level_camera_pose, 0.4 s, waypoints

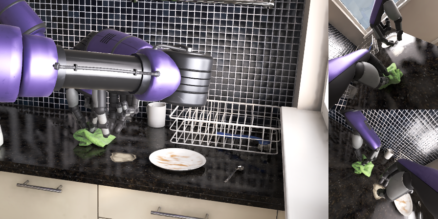R -171 502 1502, 0 100 1, 43 -1 90, 24, tips 26 57 218, 41 107 219, 11 107 219, -17 71 116, -37 68 104. L -273 560 1683, 13 99 -2, -98 14 17, 0, tips 26 -66 218, 41 -91 219, 10 -93 220, -18 -75 98, -39 -73 90. Camera 614, 1 27 96, 100 -4 0
R457626626500600501543499590024t500500500i500500500m500500500r500500500l500500500 L432640671513599498402514517000t500500500i500500500m500500500r500500500l500500500

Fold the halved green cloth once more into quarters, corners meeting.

R457626626501600500543500590024l501500500 L432640671514599498402514517034t501516500i500477500m501479499r500503511l501504513
